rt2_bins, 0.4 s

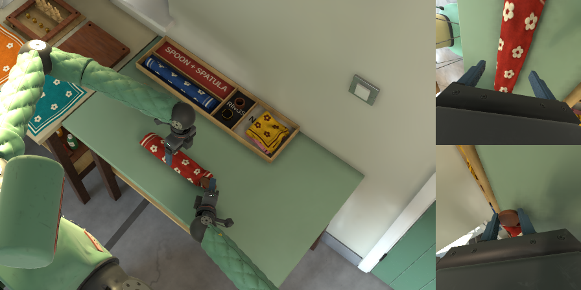R 603 -53 40, 76 49 -43, -45 -7 -89, 39. L 616 104 80, -17 -1 -99, 99 -1 -17, 93. Base. Camera 16 -562 1809, 36 30 -88, 64 -77 0

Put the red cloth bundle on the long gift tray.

0 128 128 128 128 128 128 185 126 126 113 129 119 128 39 128 128 128
